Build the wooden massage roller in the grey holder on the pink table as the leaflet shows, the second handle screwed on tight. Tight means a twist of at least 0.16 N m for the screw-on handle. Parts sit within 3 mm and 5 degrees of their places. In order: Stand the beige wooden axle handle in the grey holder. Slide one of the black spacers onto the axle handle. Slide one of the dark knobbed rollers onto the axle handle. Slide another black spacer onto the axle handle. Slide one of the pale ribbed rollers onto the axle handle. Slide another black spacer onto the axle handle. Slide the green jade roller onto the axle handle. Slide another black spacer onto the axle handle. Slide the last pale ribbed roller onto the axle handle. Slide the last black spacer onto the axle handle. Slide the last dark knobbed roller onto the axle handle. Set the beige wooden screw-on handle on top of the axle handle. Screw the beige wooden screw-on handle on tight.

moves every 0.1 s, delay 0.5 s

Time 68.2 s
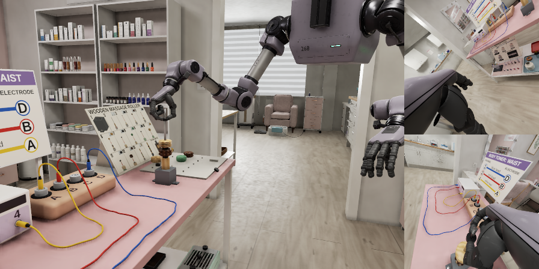C510 R467538515521594472413505451009t515528609i522559610m505545564r488542557l472540552e545518581 L625558445494597476586517547096t515512623i526395624m505394625r484394622l460398603e710509520

Rt501504499i500496498
Rt500503499m500500501r500500501
R500500500l500499501
Rt500502499i500497498
Rt500501500i500499500r500500499l500501500
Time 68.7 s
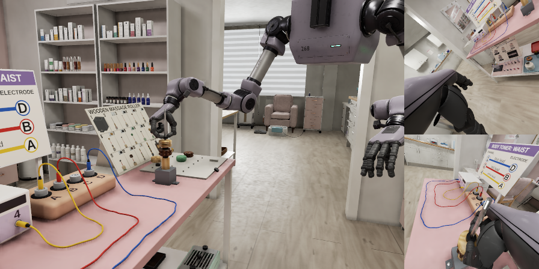C510 R467552516521594472413505451009t516528608i522559610m505545565r488542557l472540552e548519581 L625558445494597476586517547096t515512623i526395624m505394625r484394622l460398603e710509520

R500501500t501500500i500501500m500500499l500501499
Rt500499500
R499500501t500499500
R496498505t500498500i500501500
R492497510t500496500i500503500
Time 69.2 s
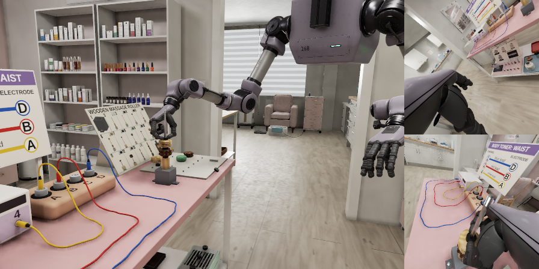C510 R467552515521594472413505451009t515528608i522559610m505545565r488542558l473539553e548519581 L625558445494597476586517547096t515512623i526395624m505394625r484394622l460398603e710509520

R487495517t500493500i501509500m500499503r500499503l500499502
R484495524t500492500i501511499m500499505r500499505l500499504
R488501533499501501500t500492501i501511500m500499507r500499505l500498505
R497508540498501502500t500492505i501510502m500500506r500499505l500499504
R506515545t500490510i501510507r500499504l500499503
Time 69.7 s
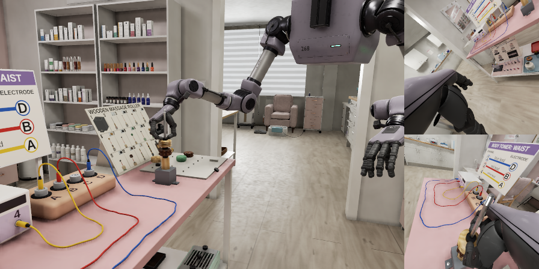C510 R466551518521594472413505451014t516525609i522562610m505545564r488542557l472540552e547519583 L625558445494597476586517547096t515512623i526395624m505394625r484394622l460398603e710509520

R511519548499501501500t500490513i501510511m500500502
R513520548499502501500t500491510i501509512l500500501
R514520547t500491505i501509508l500500501
R514520547500501500500t500495501
R514520548501501501500t500498500i500503501
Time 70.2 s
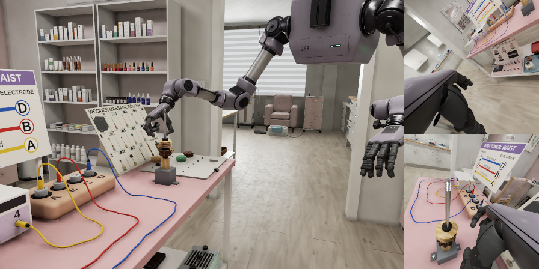C510 R462554536519594471413502452036t515511614i524580613m505543573r489540565l473538558e545517603 L625558445494597476586517547096t515512623i526395624m505394625r484394622l460398603e710509520

R515520547
R515520545500502500500
R514519542
R513519538500502500500
R508519526
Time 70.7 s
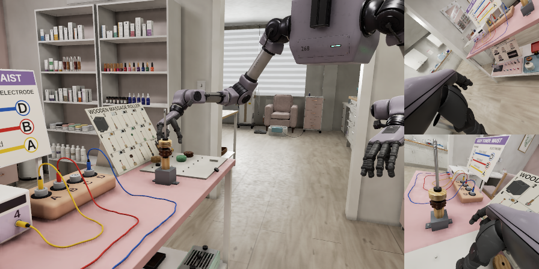C510 R469563560517594470411501454054t515499624i525593626m505543574r489540566l473538559e552509632 L625558445494597476586517547096t515512623i526395624m505394625r484394622l460398603e710509519

R504519512499501500500
R501511502
R500504500
hold
hold
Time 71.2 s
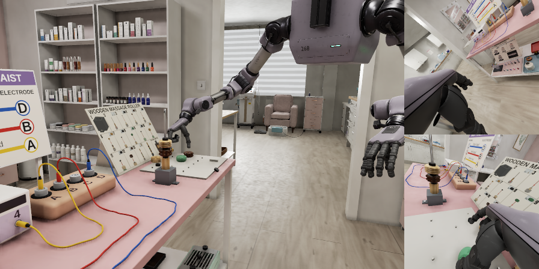C510 R477575584515594470410501457054t515499624i525593626m505543574r489540566l473538560e557499647 L625558445494597476586517547096t515512623i526395624m505394625r484394622l460398603e710509520

R502509500t500503500i500499500
R502517500t500506498i500496500
R502519500t500506497
R500516500t500506493i500496498
R500513501t500505493i500496495
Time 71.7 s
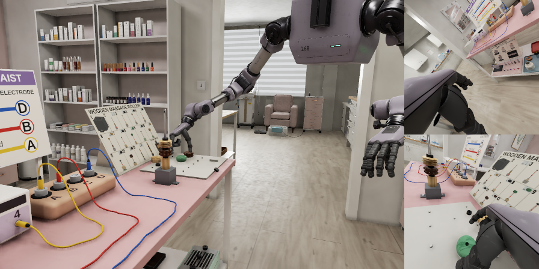C510 R477578584515594469410500457054t515499624i525593626m505543574r489540566l473538560e558500646 L625558445494597476586517547096t515512623i526395624m505394625r484394622l460398603e710509520

R500510500t500504493i500495493
R500506500t500504493i500496493
Rt500505493i500496493
Rt500505495i500496493
Rt500505498i500495494
